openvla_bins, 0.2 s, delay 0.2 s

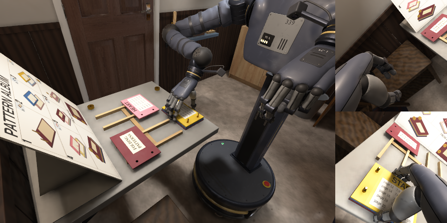R 67 3 705, 2 83 56, -74 39 -54, 92, tips 21 -2 125, 20 106 123, 3 105 125, -13 104 121, -28 106 101. L 226 -1 368, -4 79 62, 86 -29 42, 34, tips 15 -23 125, 24 -71 126, 6 -71 126, -10 -40 66, -21 -39 60. Base. Camera 451, 4 -79 -61

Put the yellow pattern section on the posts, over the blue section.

128 119 121 128 128 128 255 128 126 128 128 130 126 128 130 127 128 132 128 128 130 127 128 128 128 128 128 128 89 128 128 128 128 128 128 128 128 128 128 128 128 128 128 128 128 128 128
